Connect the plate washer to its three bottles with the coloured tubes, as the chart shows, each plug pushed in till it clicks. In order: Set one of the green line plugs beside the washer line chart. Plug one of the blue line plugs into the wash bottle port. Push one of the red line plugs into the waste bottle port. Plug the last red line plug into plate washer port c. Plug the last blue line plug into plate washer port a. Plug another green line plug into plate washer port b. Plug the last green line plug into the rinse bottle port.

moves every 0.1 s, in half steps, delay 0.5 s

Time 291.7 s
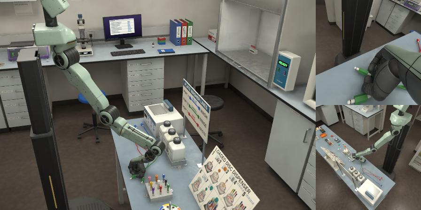C528 R466806592485596475427507568005t522539628i524574630m508552590r487549580e429714619

R502500498500500498500t500504499i500497500
R507490486497500492500i500497500m500500496r500500497
R510478477493498483500t500503499i500497499r500501498
R513474481492498477500t501504499i501496499m500500497r500501498
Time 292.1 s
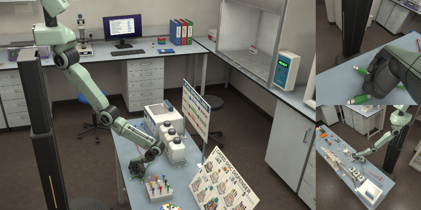C528 R466806592485596475427506568000t522543629i524570630m508552590r487549580e429714619

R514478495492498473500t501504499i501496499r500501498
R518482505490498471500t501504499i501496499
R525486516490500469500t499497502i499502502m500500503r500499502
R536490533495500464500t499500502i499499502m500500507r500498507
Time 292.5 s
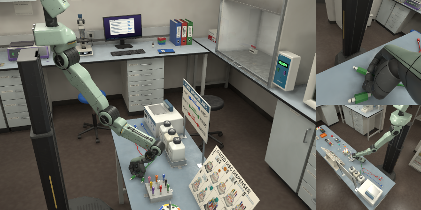C528 R467805591488596474427509568000t522546627i525568629m508552585r487549575e427716620

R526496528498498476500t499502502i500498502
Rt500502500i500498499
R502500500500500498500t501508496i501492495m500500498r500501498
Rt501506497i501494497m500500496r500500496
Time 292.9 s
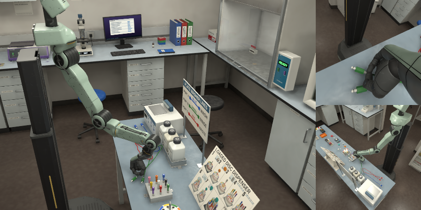C528 R471800588507595468430527566000t523549626i526564629m508552582r487550573e415724624

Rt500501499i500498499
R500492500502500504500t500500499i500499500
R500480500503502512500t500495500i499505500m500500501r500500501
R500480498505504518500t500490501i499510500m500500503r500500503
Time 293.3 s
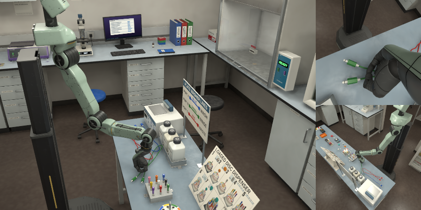C528 R477799593523591465436541565000t522548629i525565631m508552589r487548580e408728629

R498496500506506523500t500489502i498511500r500500504
R498508500508508527500t500493500m500500503
R498510500510506527500
R496508500508506527500i500501500
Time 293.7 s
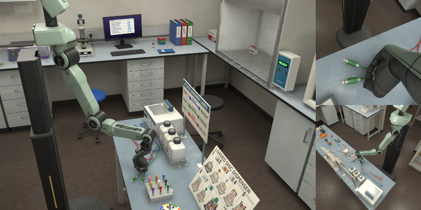C528 R477798593522591466435540565000t522548628i525564630m508552585r487548576e409728629

R492504501508506525500
R492498501507506521500
R494496502505504512500
hold
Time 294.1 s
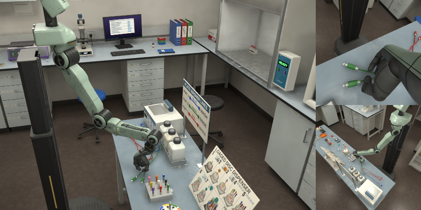C528 R476796593508595469433528569006t522538629i524574630m508552588r487548579e419722625

hold
hold
R492512497
R486524497
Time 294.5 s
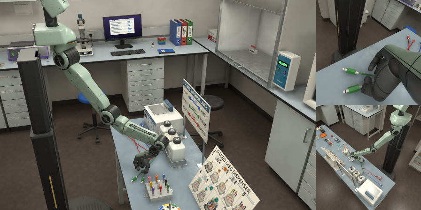C528 R474798593488596475432510573008t522537628i524576630m508552589r487548580e431712619

R482530495498500502500
R485528491
R487522489500498500500
R489514485
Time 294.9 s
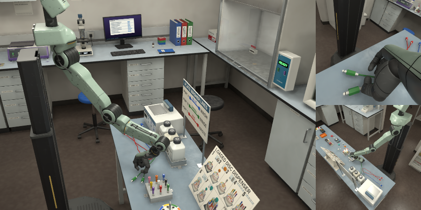C528 R473798593484596477433507574008t522537628i524576630m508552589r487548580e432711618

R489510483
R487510485
R493508489t501499501
Rt501499502
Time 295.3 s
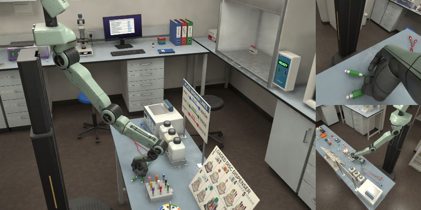C528 R469804592484596476433507574008t522537628i524576630m508552589r487548580e433711617

hold
hold
R494508500
hold
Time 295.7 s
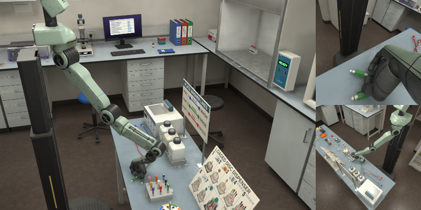C528 R468805589485596476432508573007t522538628i524576630m508552589r487548580e431711616

hold
Rt500499501
Rt500501500i500498500
Rt500504500i501495500
